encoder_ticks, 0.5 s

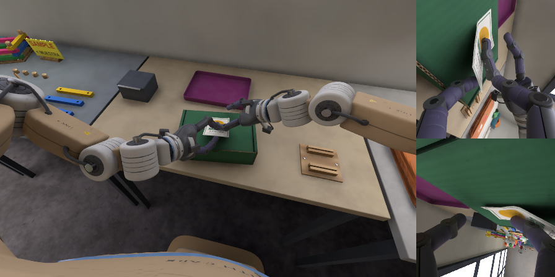R joints 79 15 -91 79 -30 -8 -22, 526 58 95, 37 70 -61, -93 34 -18, 58, tips 0 -34 146, 0 41 147. L joints 76 37 -120 131 34 -60 -102, 425 70 119, 75 -49 -44, 50 0 87, 16, tips 0 16 146, 0 -17 147. Torso joints 444. Base. Head 13 52. Camera 99 17 526, 59 14 -80, 22 -97 0
2946,2215,1011,2942,1710,1957,1803,58,0,-34,146,0,41,147,2907,2471,680,3541,2436,1367,885,16,0,16,146,0,-17,147,444,0,0,2048,2195,2645

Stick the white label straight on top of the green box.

2943,2211,1005,2936,1714,1948,1795,40,0,-34,146,0,31,147,2909,2496,679,3570,2443,1368,869,14,0,16,146,0,-15,146,444,0,0,2048,2194,2645
